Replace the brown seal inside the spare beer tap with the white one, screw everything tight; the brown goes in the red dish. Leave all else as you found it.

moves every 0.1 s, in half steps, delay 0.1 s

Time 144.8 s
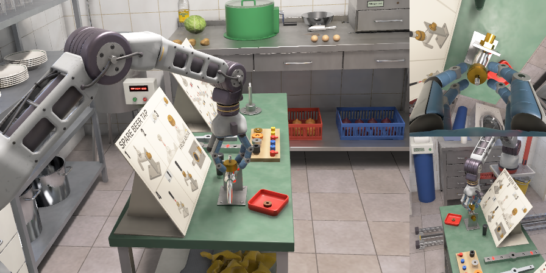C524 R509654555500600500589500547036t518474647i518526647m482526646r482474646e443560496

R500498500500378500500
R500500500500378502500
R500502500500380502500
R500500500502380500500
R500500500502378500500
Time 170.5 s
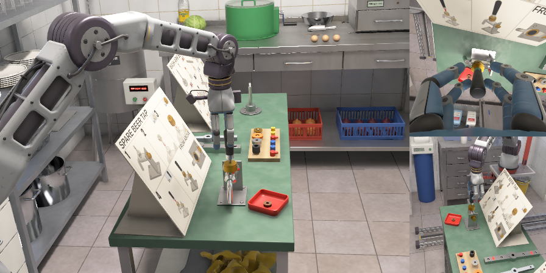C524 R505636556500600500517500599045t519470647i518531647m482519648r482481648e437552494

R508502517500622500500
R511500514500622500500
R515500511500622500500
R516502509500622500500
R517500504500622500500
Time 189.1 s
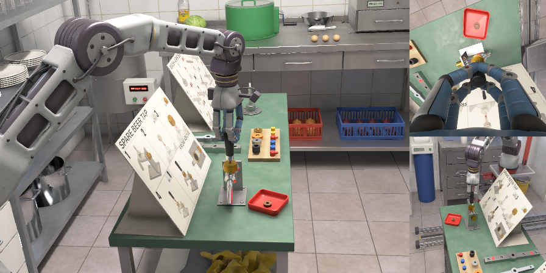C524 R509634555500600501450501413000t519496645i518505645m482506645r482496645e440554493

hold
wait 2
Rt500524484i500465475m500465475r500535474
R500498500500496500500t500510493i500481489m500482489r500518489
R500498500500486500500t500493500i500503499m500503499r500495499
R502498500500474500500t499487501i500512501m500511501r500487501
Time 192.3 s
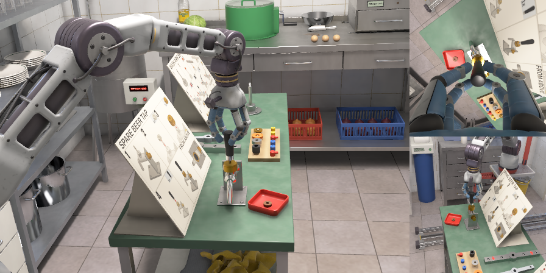C524 R509634555500600500408500538019t518483647i518517646m482517647r482483647e440554493

R500500500502382500500
R500500500500404500500
R500500500500432500500
R500500500500464500500
R500498500500486500500
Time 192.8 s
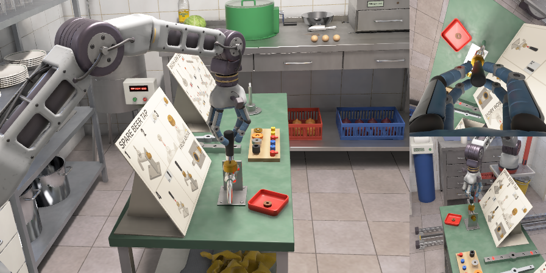C524 R509634555500600500409500458019t518483647i518517646m482517647r482483647e440554493

R500500500
hold
Rt500502500i500499500m500498500r500502500
Rt500505500i500496500m500495500r500505500
R500500500500502500500t500505500
Rt500505500i500495500m500495500r500505500
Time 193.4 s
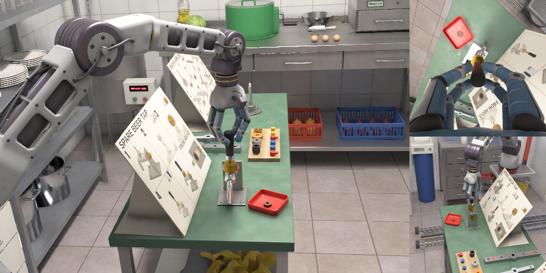C524 R509634555500600500411500455014t518486647i518516646m482515647r482486647e440554493

Rt500505500i500495500m500495500r500505500
Rt500505500i500495500m500495500r500505500
R500500500500502500500t500505500i500495500m500495500r500505500
Rt500505500i500495500m500500499r500506500
R500500500500504500500i500495500r500500499
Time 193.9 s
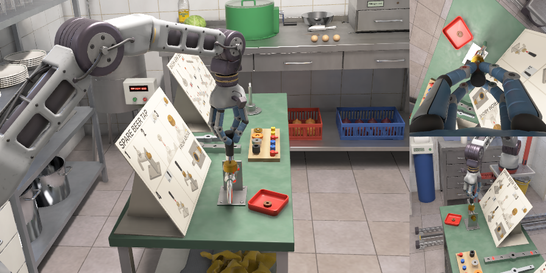C524 R509634555500600500410500457001t518492647i518509647m482510647r482491647e440554493

R500500500500512500500t500507497i500491496m500489495r500510495
R500500500500524500500t500518489i500475485m500471485r500526484
R500500500500546500500t500522486i500469479m500466480r500532480
R500498500500568500500t500522487m500468481r500531481
R500498500500594500500i500470481
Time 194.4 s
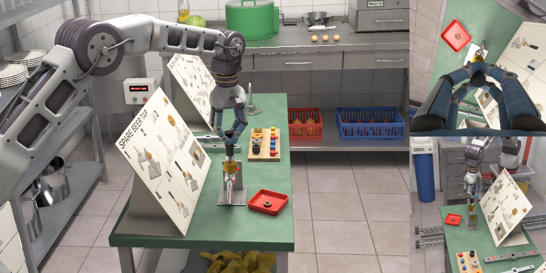C524 R509634555500600500402500479000t519496646i518506646m482506645r482495645e440554493

R500498500500612500500
R500498500498620500500t499522486i500469479m500468479r500531479
R502498500498620500500t499524484i500465476m500465476r500535476
R502498500498622500500t499527482i500462472m500462472r500538472
R500498500500622500500t499528481i500461470m500460470r500539470
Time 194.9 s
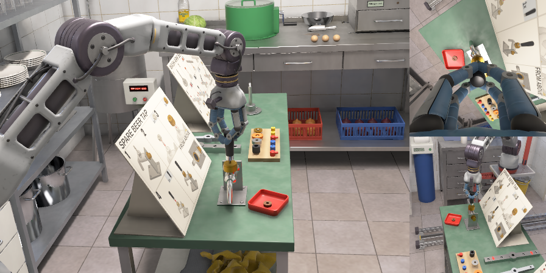C524 R509634555500600500429500571000t519496646i518506646m482505645r482496645e440554493

R500498500500622500500
R500498500498622500500
R500498500498622500500
R500498500498622500500
R500498500500622500500m500461470
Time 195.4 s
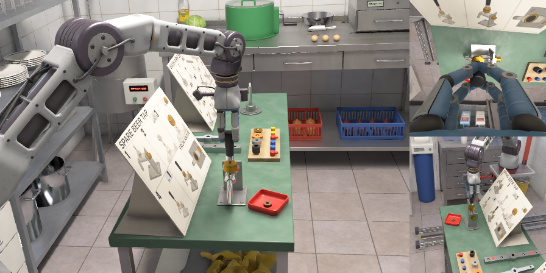C524 R509635555500600500529500596000t519496646i518506645m482505645r482496645e440554493

R502498500500622500500
R502498500500622500500
R502498500498620500500
R500498500498620500500t499528480
R500498500500622500500
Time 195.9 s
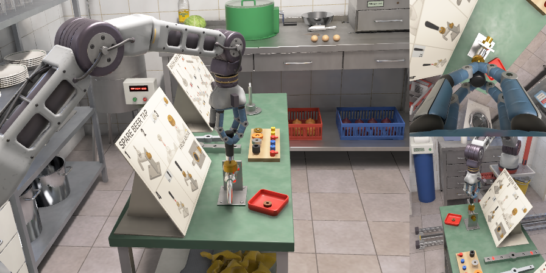C524 R509635555500600500598500520000t519496646i518506645m482505645r482496645e440554494

R500498500500622498500
R502498500498622500500
R502498500498622500500
R502498500500622500500
R500498500500622498500
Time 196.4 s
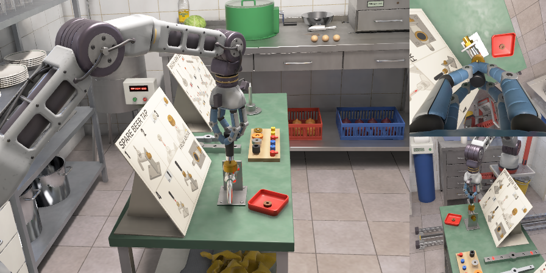C524 R509635555500600500564500423000t519497645i518506645m482505645r482496645e440554494

R502498500500622498500
R502498500498622500500
R502498500498618500500
R502498500500596500500
R502498500500568500500
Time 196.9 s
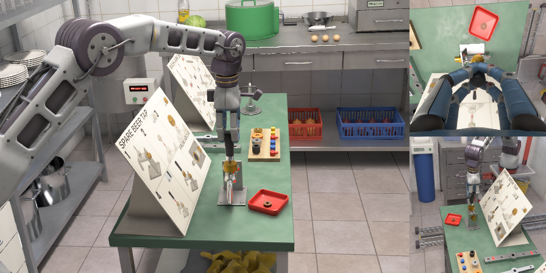C524 R509635555500600500465500406000t519497645i518506645m482505645r482496645e440554494

R502498500500536500500
R502498500500514500500
hold
hold
Rt499527481
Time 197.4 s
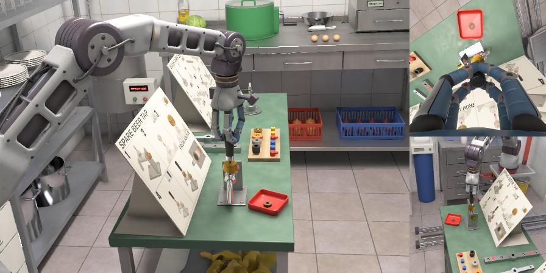C524 R509635555500600501444500417000t519497645i518506645m482505645r482496645e440554493

R500498500500496498500t499519488i500471481m500471481r500528481
R500498500500486500500t499501497i500492495m500493495r500506495
R502498500500474500500t499488501i500509501m500510501r500489501
R502498500500452500500t499487501i500511501m500512501r500488501
R502498500500430500500t500489502i500511502m500512502r500488502
R500500498500406500500t500494501i500509501m500510502r500492502
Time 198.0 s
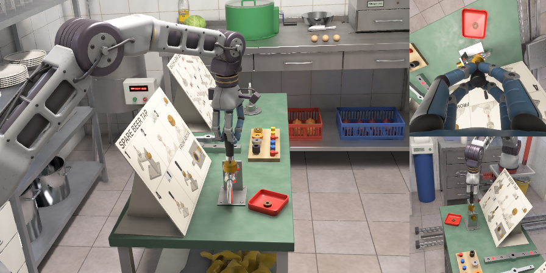C524 R509634555500600500466500406012t518486646i518513646m482513646r482487646e440554493

R500502500500390500500i500503501m500504501r500497501
R498500500502382500500t500499500i500501500m500501500
R500502500502382500500i500499500m500499500
R500500500502380500500t500501500
R500500500500380500500m500499500
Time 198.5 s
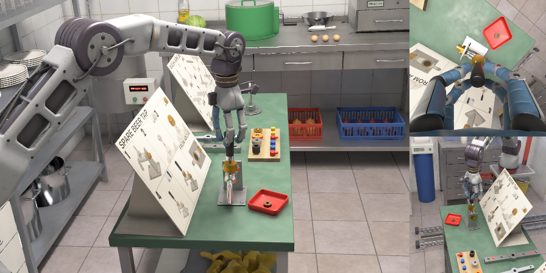C524 R509635555500600501559500420020t518482647i518518647m482518647r482482647e440554493

R500500500500380500500r500501500
R500500500500380500500
R500500500500380502500
R500500500500382502500
R500500500502382500500
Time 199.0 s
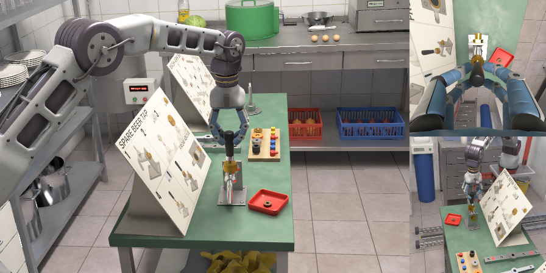C524 R509634555500600500599500513019t518483647i518517647m482518647r482483647e440554494

R500500500502380500500
R500500500502380500500
R500500500500380500500
R500498500500380500500
R500500500500380500500
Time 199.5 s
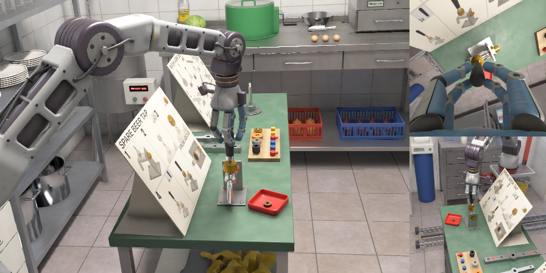C524 R509634555500600500537500593019t518483647i518517647m482518647r482483647e440554493

R500502500500380500500
R500500500500380500500
R500500500500380500500
R500500500502386502500
R500500500502406502500
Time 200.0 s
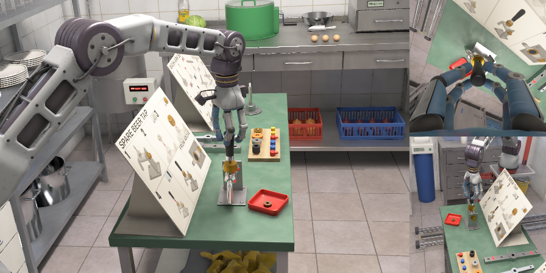C524 R509635555500600500437500578019t518483647i518517647m482518647r482483647e440554493

R500500500500432500500
R500500500500462498500
hold
hold
hold
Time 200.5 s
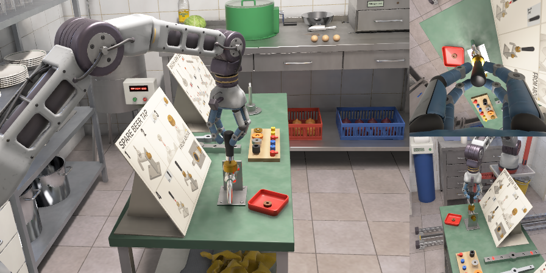C524 R509635555500600500411500546019t518483647i518517647m482518647r482483647e440554493

Rt500503500i500496500m500496500r500504500
Rt500505500i500494500m500494500r500506500
R500500500500502500500t500505500
Rt500505500i500494500m500494500r500506500
Rt500505500i500494500m500494500r500506500
Rt500505500i500494500m500494500r500506500
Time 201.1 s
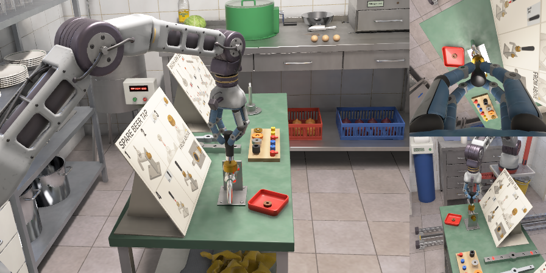C524 R509635555500600500412500547005t518490647i518511647m482510647r482490647e440554493

R500500500500502500500t500505500i500499499m500494499r500506499
R500500500500504500500t500506497i500489495m500490495r500510495
R500500500500512500500t500516490i500474485m500475485r500525485
R500500500500524500500t500521487i500467479m500469479r500531479
R500498500500546500500t500521488i500468480m500469480r500531480
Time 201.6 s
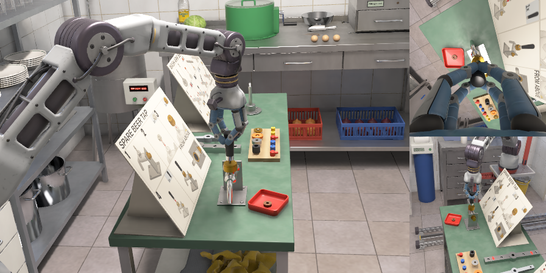C524 R509635555500600500416500554000t519495645i518506645m482506646r482495645e440554493

R500496500500570500500t500519489
R500496500500592500500i500470481m500470481
R500496500498608500500t499519489
R500498500498616500500t499520488i500468479m500468479r500531479
R500498500500618500500t499523485i500465475m500465475r500535475
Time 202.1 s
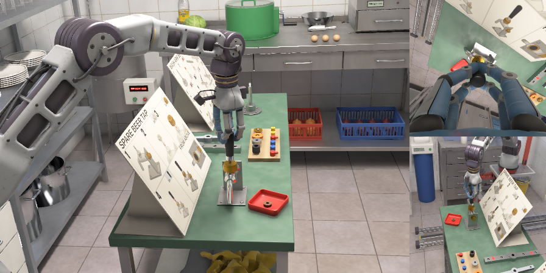C524 R509635555500600500482500598000t519496645i518506645m482506645r482496645e440554494

R502496500500618500500t499526483i500462471m500461471r500538471
R502496500500618500500t499527482i500460469m500460469r500539469
R500498500500618500500
R500496500502618502500m500461470
R502496498512618508500
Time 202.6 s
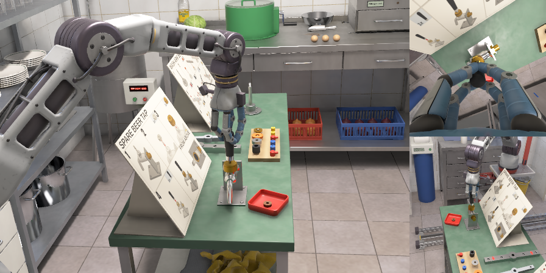C524 R509635555500600501576499565000t519496645i518505645m482505645r482496645e440554493

R501498496523618511500i500461470
R501498494533618509500
R499498494535618502500
R497498497530612495500r500539470
R498496498521604493500i500461469m500460470r500538472
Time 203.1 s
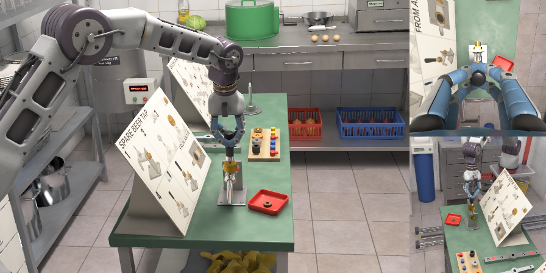C524 R509635554508597523595499469000t519495645i518505646m482506645r482498643e434543484

R498496500513598493500i500461468r500537473
R498496502509594494500
R498494502507592494500t499528481m500457468r500534474
R500494502505590495500r500532476
R500492500503588495500m500454466
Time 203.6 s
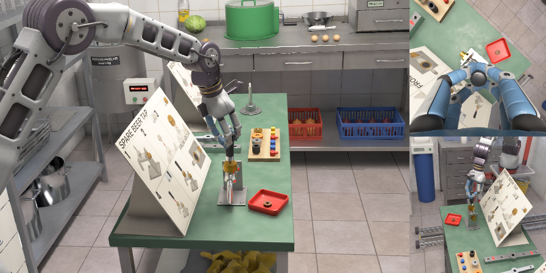C524 R509636555526596512543499410000t519493646i518502646m482512648r482504641e429541487

R500492502503578495500
R500492502503566495500m500451465r500527477
R499494504503550495500i500464469
R499494506503536495500r500527476
R499494506502522498500
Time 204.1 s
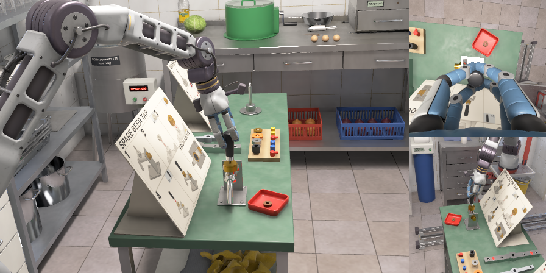C524 R509635554530595498494500400000t519492646i518501645m482514648r482507641e429544492

hold
Rm500450464
hold
Ri500465470m500452466r500526477
Rt499517490i500480484m500465480r500511490
Rt499488500i500514499m500500496r500477504
R499494506502500498500t499472501i500538501m500526498r500458506
Rt500466501i500542502m500530499r500449506
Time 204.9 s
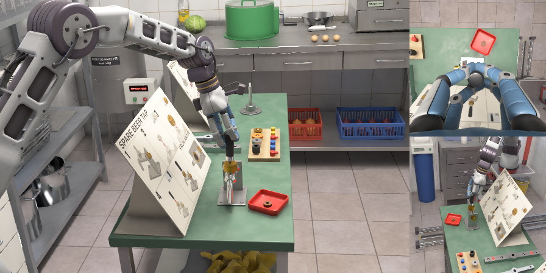C524 R509635554530595496489500401000t519488645i518505644m482515647r482505639e428544492

Rt500472500i500541500r500445504
Ri500519500r500472500
R500494498500498500500t500496500i500506500r500492500
R500482498i500498501r500503501
R500462500
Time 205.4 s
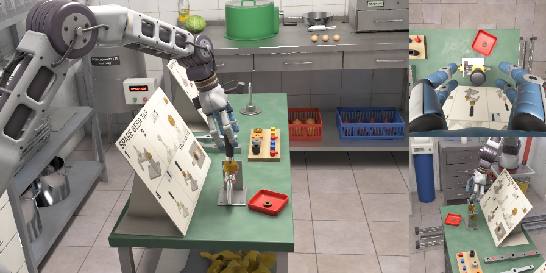C524 R509634555531595497490500400075t518455646i518547647m482544647r482452646e428543492

R498450500500498500500
R492444494502486500500
R484446485503472497500
R471442470506460492500
R458438458508452490500
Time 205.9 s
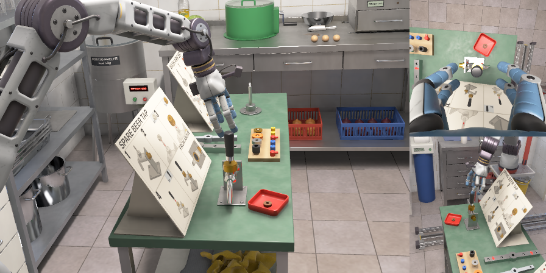C524 R506621553533594503504502400072t518456647i518544647m482544647r482455647e422535484

R444434445509444486500
R440438442509442484500
R440440444508446482500
R448450450504454483500
R458460460502464483500
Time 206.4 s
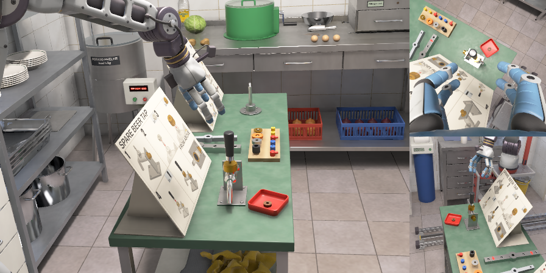C524 R493605540539588527550505413072t518456647i518544647m482544647r482455647e402519461

R467468471503472487500
R479480480502480491500
R487486487501488494500
R495494495
R497498497500498500500
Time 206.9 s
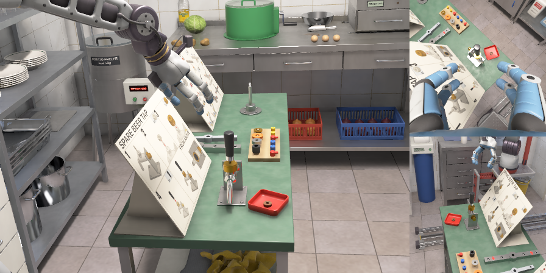C524 R486599535541584536566500425072t518456647i518544647m482544647r482455647e394516453

R500502500
hold
hold
hold
hold
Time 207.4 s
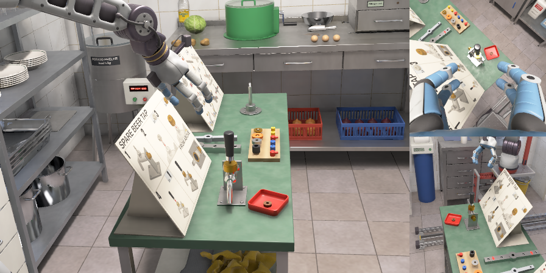C524 R486599534541584536566500425072t518456647i518544647m482544647r482455647e394516453

hold
hold
hold
hold
hold
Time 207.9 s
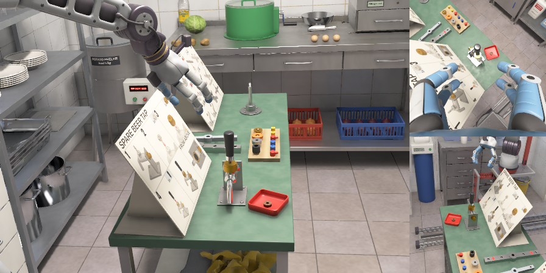C524 R486599534541584536566500425072t518456647i518544647m482544647r482455647e394516453

done
